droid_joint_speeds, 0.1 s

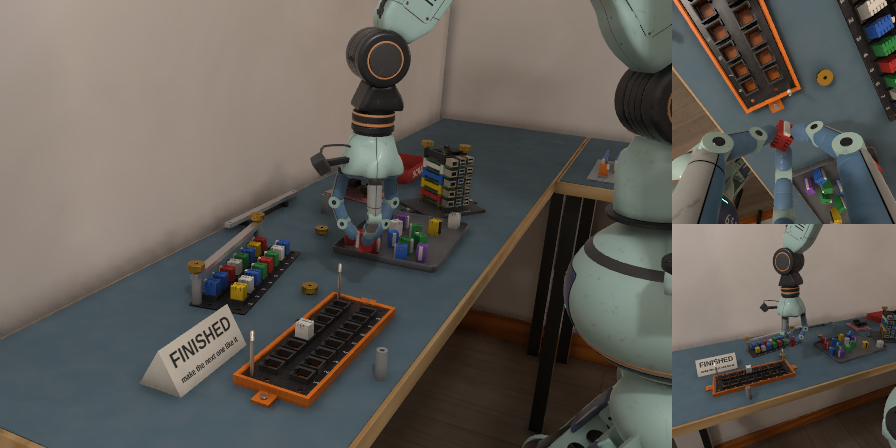R joints -33 21 120 -9 33 95, 336 221 112, 1 -1 -100, 58 -82 1, 17, tips 0 -17 146, 15 8 146, -13 8 147. Torso joints 275. Base. Camera -42 1105 465, 41 -85 -34, -89 -45 5

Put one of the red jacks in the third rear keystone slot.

[-0.44, 0.41, -0.69, 0.14, 0.37, 1.13, 0.98, 0.000, 0.000, 0.000, 0.000, 0.000, 0.000, 0.000, 0.000, 0.000, 0.000, 0.000, 0.000, 0.00]
